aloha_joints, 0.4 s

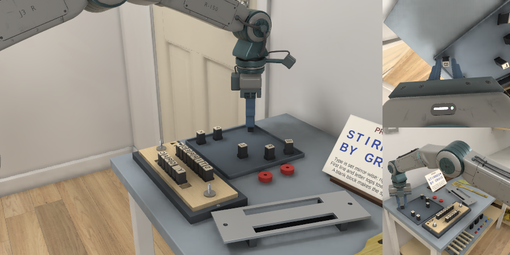R joints -19 68 -14 49 14 64 34, 735 160 35, -1 0 -100, -45 -89 0, 24. Torso joints 480. Base. Camera 283 -721 440, 30 87 -39, 94 -34 -5
[-0.325, 1.190, -0.236, 0.855, 0.243, 1.125, 0.595, 0.22, 0.480, 0.000, 0.000, 0.000]

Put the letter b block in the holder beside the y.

[-0.324, 1.193, -0.235, 0.857, 0.243, 1.120, 0.594, 0.00, 0.480, 0.000, 0.000, 0.000]
